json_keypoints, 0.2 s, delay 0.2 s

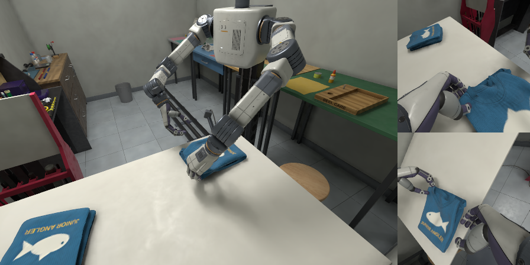R 564 81 887, -55 71 -44, 69 9 -72, 33, tips 15 23 124, 21 71 125, 4 71 125, -12 71 122, -27 73 110. L 677 279 852, -34 -19 -92, -86 46 23, 23, tips 15 -28 124, 21 -66 126, 4 -66 126, -13 -66 121, -27 -68 109. Base. Camera 1024 629 1362, -57 -58 -58, -69 72 -5
{"right": {"points": [629.6, -4.9, 940.1, 545.5, 78.3, 906.6, 582.6, 83.1, 868.4], "thumb": [15.0, 22.8, 124.0], "index": [21.0, 71.3, 124.9], "middle": [3.8, 71.1, 125.0], "ring": [-12.4, 71.3, 121.6], "little": [-27.3, 72.9, 109.5]}, "left": {"points": [718.7, 301.2, 962.7, 659.0, 288.8, 857.1, 696.0, 269.1, 847.2], "thumb": [15.1, -27.8, 124.2], "index": [21.0, -65.9, 125.6], "middle": [3.7, -66.0, 125.6], "ring": [-12.7, -66.3, 121.4], "little": [-27.3, -68.0, 109.4]}, "base": [0.0, 0.0, 0.000]}

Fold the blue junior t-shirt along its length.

{"right": {"thumb": [15.0, 22.9, 124.0], "index": [21.1, 71.6, 124.9], "middle": [3.8, 71.2, 125.0], "ring": [-12.4, 71.4, 121.6]}, "left": {"points": [724.5, 303.9, 971.4, 680.8, 285.3, 859.1, 718.9, 265.1, 855.9], "thumb": [15.4, -26.9, 124.9], "index": [21.0, -65.8, 125.6], "middle": [3.6, -66.6, 124.9], "ring": [-12.7, -66.3, 121.3], "little": [-27.0, -68.0, 109.4]}}
